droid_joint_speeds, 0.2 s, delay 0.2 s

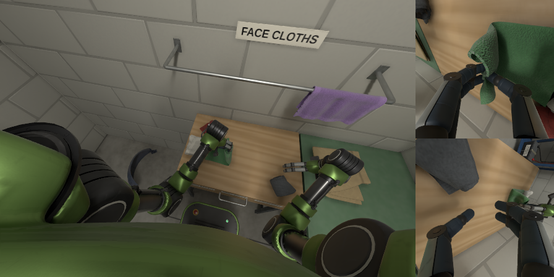R joints 31 1 116 7 -108 -130, 422 -320 927, 2 64 -77, -29 74 61, 36, tips 0 -27 145, 12 26 146, -12 26 146. L joints -24 4 107 -10 -104 -67, 485 -6 880, 16 -55 -82, 7 83 -55, 0, tips 0 9 143, 12 -5 147, -12 -6 145. Torso joints 648. Base. Head 14 60. Camera 98 15 1637, 48 12 -87, 24 -97 0

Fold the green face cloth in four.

[0.00, 0.00, 0.00, 0.00, 0.00, 0.00, 0.71, 0.000, 0.000, 0.000, 0.000, 0.000, 0.000, 0.000, 0.000, 0.000, 0.34, -0.11, -0.01, 0.33, 0.15, -0.15, 1.00, 0.000, 0.000, 0.000, 0.000, 0.000, 0.000, 0.000, 0.000, 0.000, 0.000, 0.000, 0.000, 0.00, 0.00, 0.00]
